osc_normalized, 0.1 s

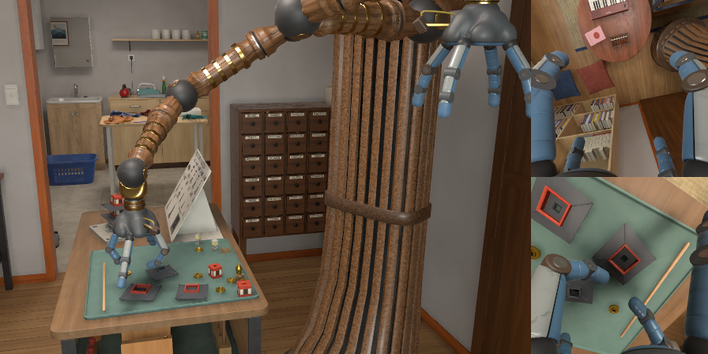R 705 -267 81, -1 0 -100, 63 -77 0, 49, tips 0 -34 164, 143 0 160, 0 34 164, -146 0 158. L 473 564 606, 0 0 -100, 0 -100 0, 195, tips 0 110 179, 110 0 179, 0 -110 179, -110 0 179. Base. Camera 1467 984 721, -69 -67 -25, -70 72 1

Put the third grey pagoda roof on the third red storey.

[0.023, 0.044, -0.020, -0.001, -0.001, 0.023, 0.50, 0.000, 0.000, 0.000, 0.000, 0.000, 0.000, 0.000, 0.000, 0.000, 0.000, 0.000, 0.000, 0.000, 0.000, 0.000, 0.000, 0.000, 0.000, -1.00, 0.000, 0.000, 0.000, 0.000, 0.000, 0.000, 0.000, 0.000, 0.000, 0.000, 0.000, 0.000, 0.000, 0.000, 0.000]
